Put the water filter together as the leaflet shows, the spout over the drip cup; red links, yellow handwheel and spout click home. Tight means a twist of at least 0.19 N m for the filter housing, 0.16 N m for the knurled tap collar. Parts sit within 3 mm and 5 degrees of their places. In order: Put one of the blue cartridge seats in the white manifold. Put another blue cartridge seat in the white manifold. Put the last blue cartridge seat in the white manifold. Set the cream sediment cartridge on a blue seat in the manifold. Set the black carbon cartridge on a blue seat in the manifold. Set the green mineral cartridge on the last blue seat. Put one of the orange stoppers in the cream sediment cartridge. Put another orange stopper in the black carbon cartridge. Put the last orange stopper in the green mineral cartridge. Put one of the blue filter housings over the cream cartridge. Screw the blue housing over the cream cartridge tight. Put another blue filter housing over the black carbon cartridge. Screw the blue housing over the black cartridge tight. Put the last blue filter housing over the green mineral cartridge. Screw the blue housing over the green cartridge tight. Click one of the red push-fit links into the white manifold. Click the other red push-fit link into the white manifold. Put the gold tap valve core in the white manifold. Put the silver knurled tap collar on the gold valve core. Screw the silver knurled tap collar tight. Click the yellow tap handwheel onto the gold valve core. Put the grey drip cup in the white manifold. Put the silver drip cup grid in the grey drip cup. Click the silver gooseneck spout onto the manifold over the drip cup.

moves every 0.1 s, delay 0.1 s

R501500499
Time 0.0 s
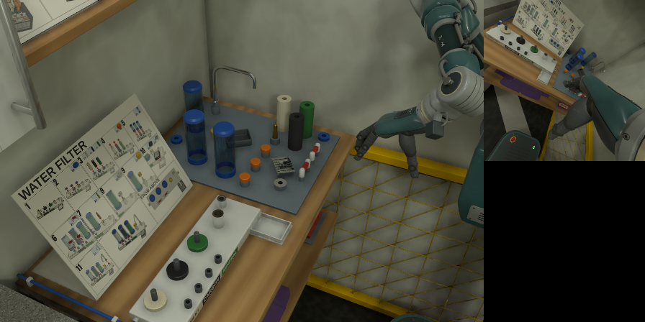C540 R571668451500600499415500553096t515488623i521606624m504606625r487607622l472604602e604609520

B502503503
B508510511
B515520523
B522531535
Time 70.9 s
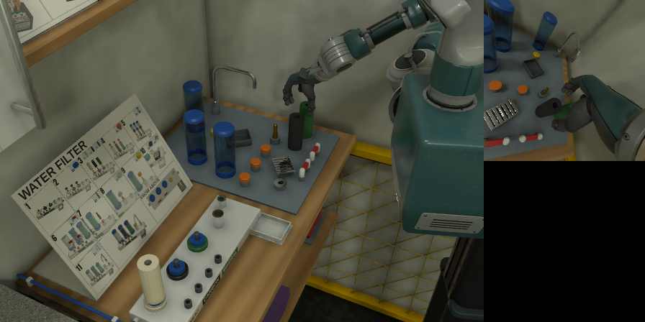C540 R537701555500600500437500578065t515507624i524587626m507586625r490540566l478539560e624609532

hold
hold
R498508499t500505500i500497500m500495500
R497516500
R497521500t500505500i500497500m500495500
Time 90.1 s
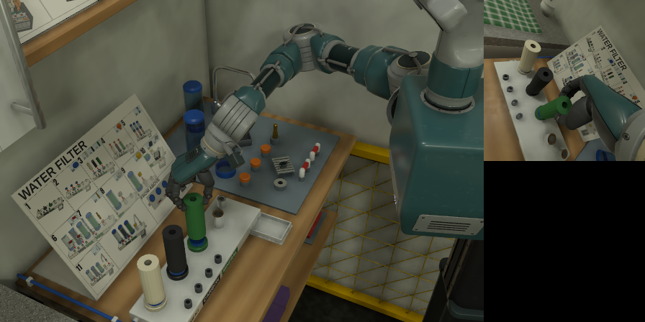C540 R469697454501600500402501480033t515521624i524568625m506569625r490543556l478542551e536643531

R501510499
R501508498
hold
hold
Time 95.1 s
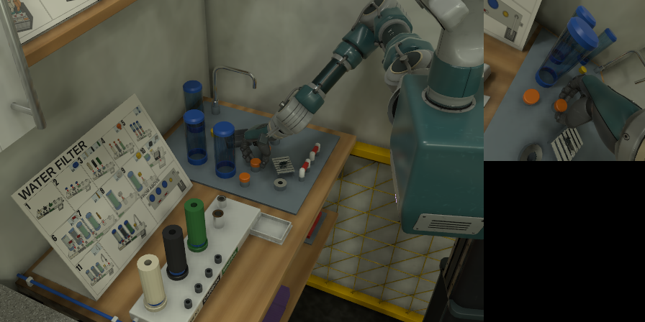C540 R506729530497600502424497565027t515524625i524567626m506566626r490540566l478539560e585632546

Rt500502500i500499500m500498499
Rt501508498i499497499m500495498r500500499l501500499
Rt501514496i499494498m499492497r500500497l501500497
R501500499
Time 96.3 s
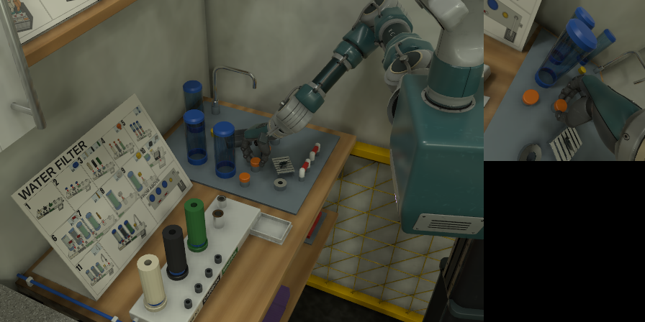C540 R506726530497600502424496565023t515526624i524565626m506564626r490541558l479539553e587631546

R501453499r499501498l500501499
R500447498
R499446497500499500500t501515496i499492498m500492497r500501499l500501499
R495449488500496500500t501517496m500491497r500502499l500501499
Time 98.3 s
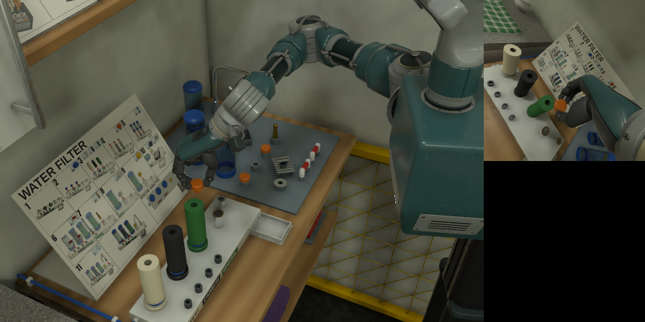C540 R470686457497600500400497496022t515526625i524564625m506563626r490543556l478542551e536639532

R476495449500486501500
R476496449499486501500
R477496449499485501500e468499466
R478496451500485501500e471496467
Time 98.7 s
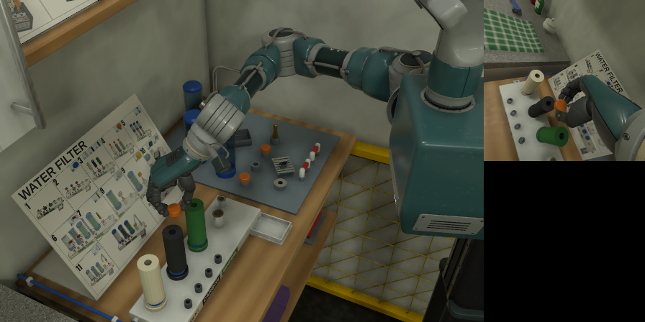C540 R459685433497600499404497472022t515526625i524564625m506563626r490543556l478542551e517640515

R478496454500486501500e474497466
R483502463499490500500
R488508474499493501500
R495512487500496501500
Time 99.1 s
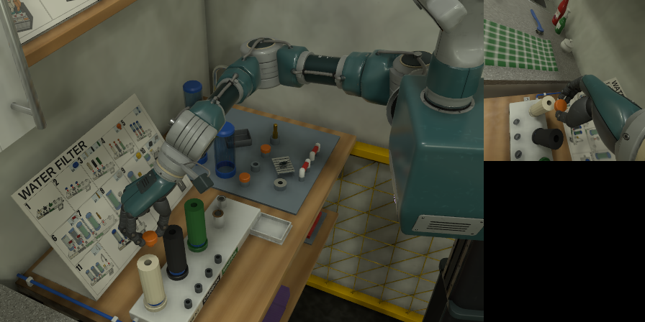C540 R450685416498600498410497456022t515526625i524564625m506563626r490543556l478542551e509640503

R499511496
R502507499
hold
hold
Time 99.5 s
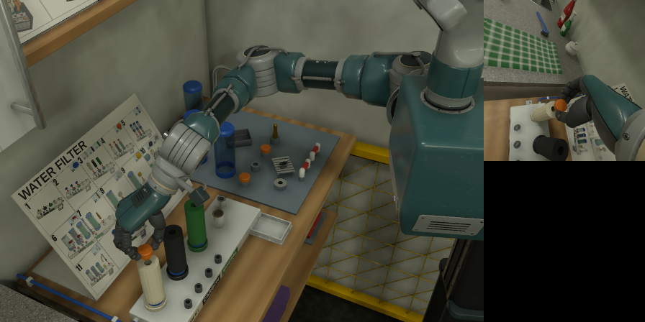C540 R450689414497600498412497453022t515526625i524564625m506563626r490543556l478542551e509642502

hold
hold
R501503499500500498500
R501507499499500497500
R500508499
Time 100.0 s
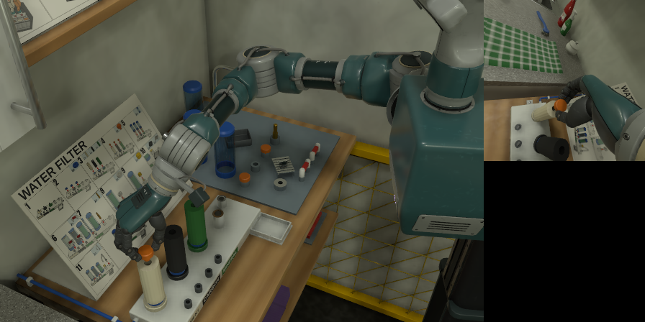C540 R450690414499600498412498453022t515526625i524564625m506563626r490543556l478542551e509642502

R501508499500500499500
R502508499
R502508498
R501507498
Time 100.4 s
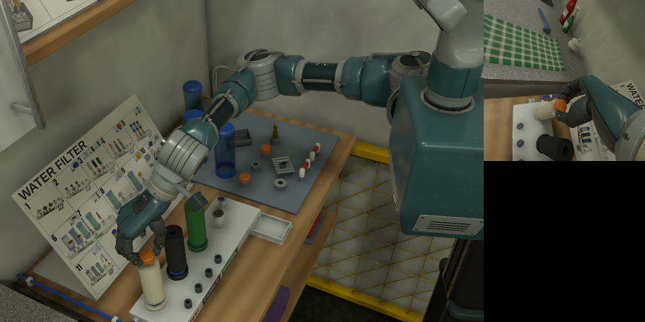C540 R450694414500600498412499453022t515526625i524564625m506563626r490543556l478542551e509645501

R500506499
R501504499
hold
hold
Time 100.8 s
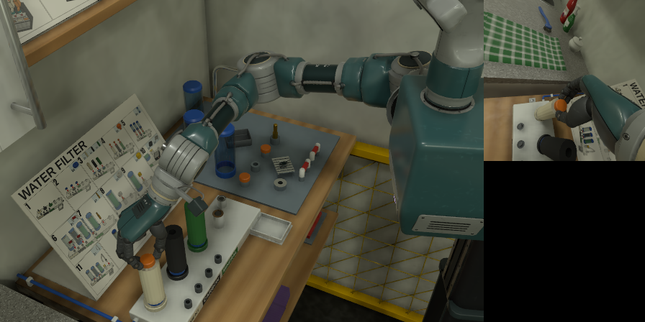C540 R450696414500600498412499453022t515526625i524564625m506563626r490543556l478542551e509646501

hold
R501500499500501500500t500510498i499495499m500495499
R501499499500502500500t500500499i500499500m500499500
Rt500499500i500501500m500501500
R501497499t500499500i500502500m500502500
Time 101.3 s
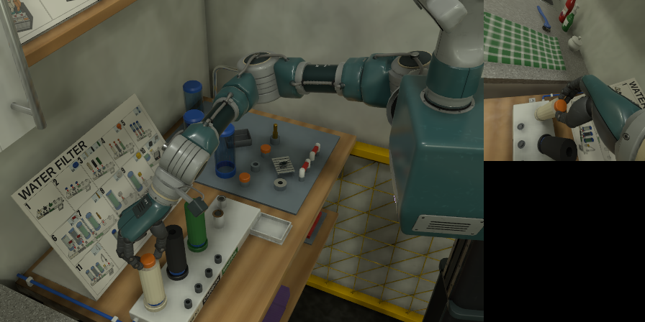C540 R450695414500600498411499455025t515524624i524565625m506564626r490543556l478542551e509646501

R501488499t500499500i500503500m500503500
R503478502t500498500i500503500m500503500e500486506
R513477515500502500500t500493500i500508500m500509500r500498504l501498502
R524484530500504500500t500489500i500513500m500514500l500499503
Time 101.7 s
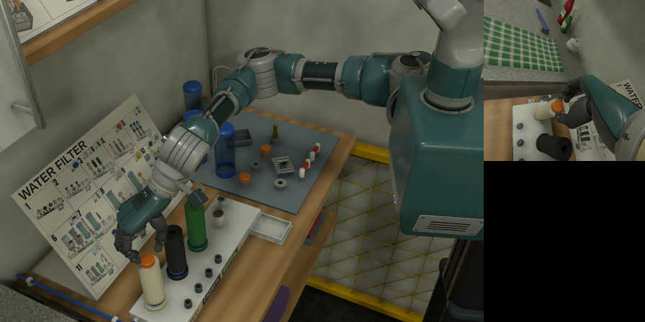C540 R452689416500600498410499456033t515521625i524570625m506569626r490543557l478541551e510642504

R532494541500506500500t500491500m500511499r500498507l501498506
R534502544501507500500t500495500l500500504
R533505544501508500500r500500504l500500502
R533506544500508500500r500500502l500500502e539497536
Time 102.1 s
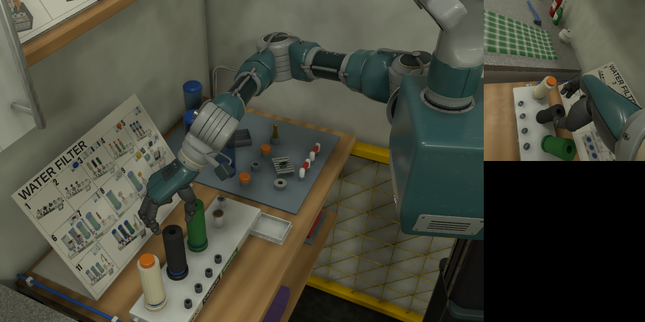C540 R463688433499600498407498464052t515513625i524580625m506580625r490541563l478540557e519642517

R533505544500508500500r500500502
R532505545501508500500t500501500
R531505546501508499500r500500501l501500501
R530505546500508499500
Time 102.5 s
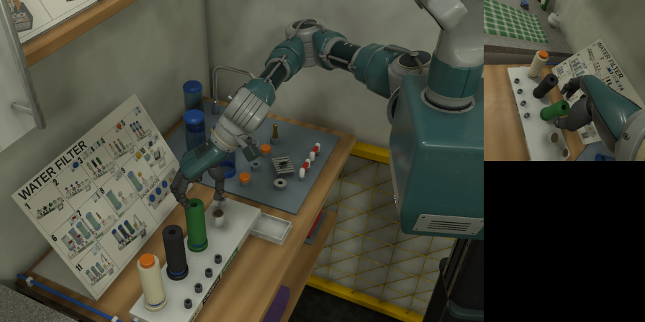C540 R476690452498600498403498475052t515513625i524580625m506580625r490541565l478540558e537641532

R530505546500508500500
R529505547501508500500l500499501
R528505548501508500500
R527505548500508500500
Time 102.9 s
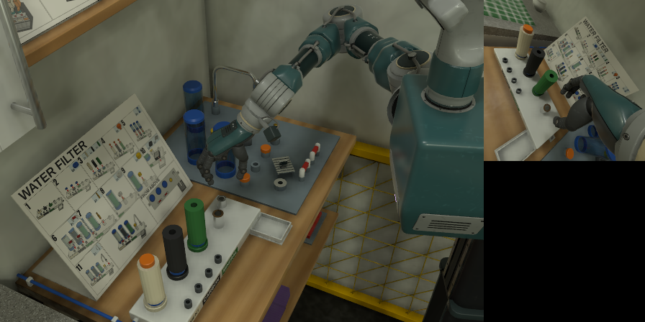C540 R490692476498600499401498488052t515513625i524580625m506580625r490541566l479539559e567635544

R526505548500508500500
R525506549500508500500
R523506550501508500500
R521505551501508500500
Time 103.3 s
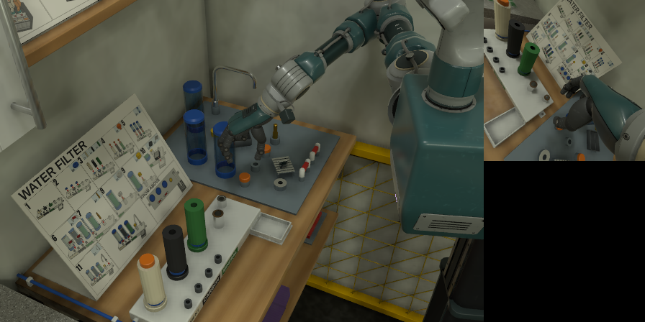C540 R500695497497600499400497500052t515513625i524580625m506580625r490541566l479539560e591627545

R519505551500508500500e544484492
R517505552500508500500
R517504552501508500500
R517506553501508500500
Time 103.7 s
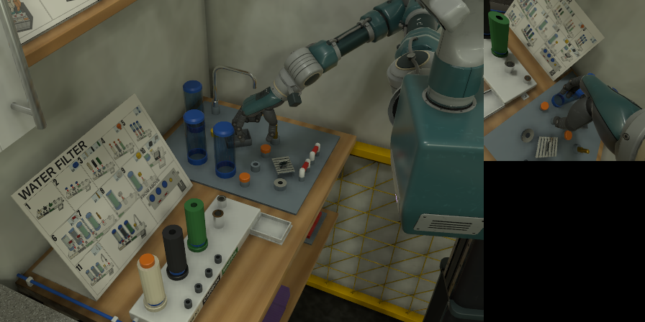C540 R506697517497600499400497510052t515513625i524580625m506580625r490541566l479539560e603622543

R516510551500508500500
R516516548500508500500
R513527540501506501500
R509538529501504500500
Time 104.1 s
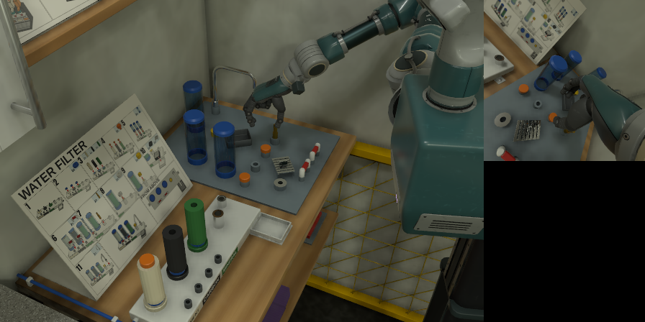C540 R514704540497600500402497521052t515513625i524580625m506580625r490541566l479539560e611617540

R505540515501502500500
R502535505500501500500
R501524500
R501515499
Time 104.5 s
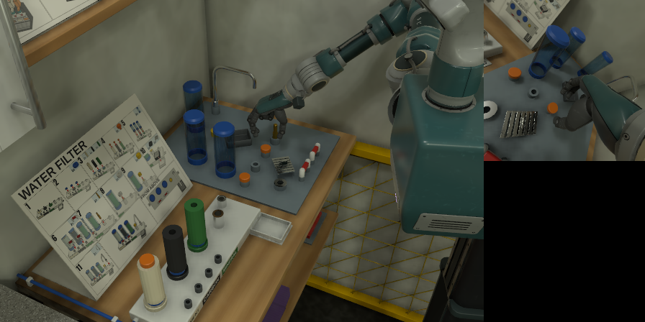C540 R515719545497600500403497523052t515513625i524580625m506580625r490541566l479539560e606621542

R500507498
hold
hold
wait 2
R499506500t500505500i499495500m500495500
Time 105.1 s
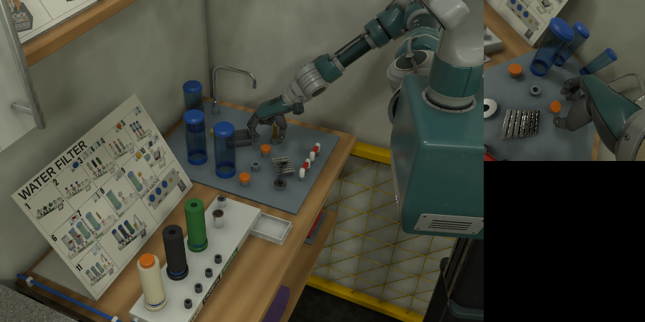C540 R515721545497600500403497523052t515513625i524580625m506580625r490541566l479539560e605622542

R498513500501501500500
R497516500t500505500i500495500m500495500
R498515499t500505500i500495500m500496500
R500512499t500505500i500495500m500496500
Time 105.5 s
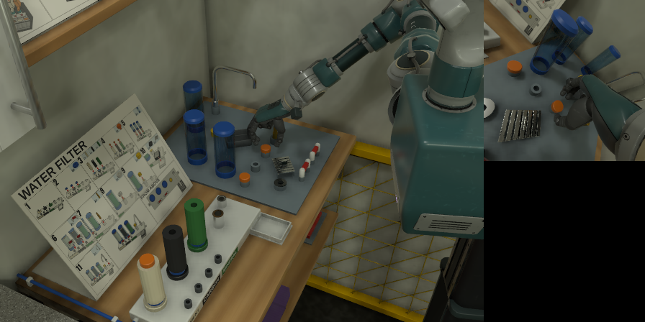C540 R514725545497600501403497524043t515518625i524575626m506575625r490541566l479539560e602624543

R501508499t500504500i500495500m501496500
Rt500505500i500495500m501496500
Rt500505500i500495500m500496500
Rt500505500i500495500m500495500
